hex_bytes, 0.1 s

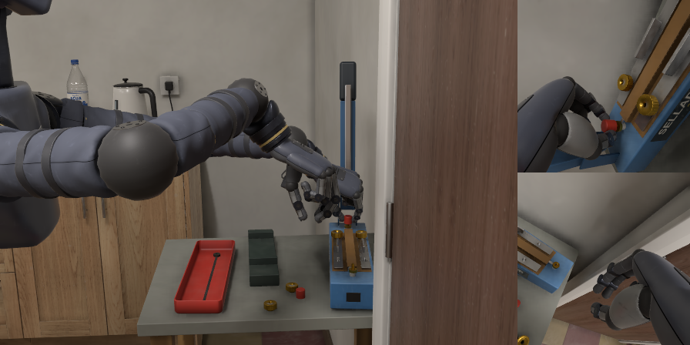R 81 323 1005, 0 100 0, 99 0 -10, 11, tips 15 34 125, 23 59 125, 7 60 126, -10 40 66, -21 39 60. L 189 436 1318, 18 90 40, -94 3 35, 4, tips 15 -33 124, 15 -61 125, 7 -45 63, -10 -43 56, -22 -41 51. Base. Camera 525, -1 24 97, 100 2 0

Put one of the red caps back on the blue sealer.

800800800800800800E2B800800800800800800800800800800800800800800800806800811800800800FFF800800800800800800800800800800800800800800800800800800
